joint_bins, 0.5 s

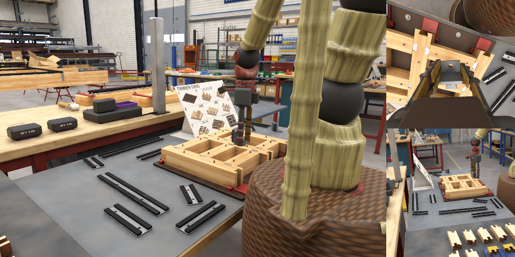R joints 14 -16 41 120 1 35 132, 369 -77 141, 0 1 -100, -54 84 1, 49. Torso joints 204. Base. Camera -278 592 436, 78 -56 -27, -58 -82 0

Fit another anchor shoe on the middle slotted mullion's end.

194 129 132 132 129 119 122 73 128 128 128 128
